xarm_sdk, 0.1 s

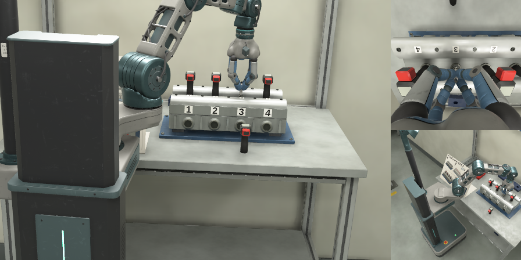R 541 -375 163, 1 0 -100, 66 75 1, 3, tips 0 -11 156, 11 0 157, 0 11 156, -11 0 157. Base. Camera -1333 -370 660, 94 7 -33, 9 -100 4
arm.set_servo_cartesian([541.2, -374.7, 163.3, 179.7, 0.2, 138.5])
arm.set_gripper_position(14)
arm.move_thumb(0.0, -10.9, 155.6)
arm.move_index(11.1, 0.0, 156.6)
arm.move_middle(0.0, 10.8, 156.3)
arm.move_ring(-10.6, 0.0, 156.6)
base.move(0.0, 0.0, 0.0)

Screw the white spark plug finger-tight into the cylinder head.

arm.set_servo_cartesian([541.2, -374.6, 164.4, 179.9, -0.1, 110.5])
arm.set_gripper_position(0)
arm.move_thumb(0.0, 15.1, 136.7)
arm.move_index(-30.5, 0.0, 120.2)
arm.move_middle(0.0, -29.8, 120.9)
arm.move_ring(29.9, 0.0, 120.3)
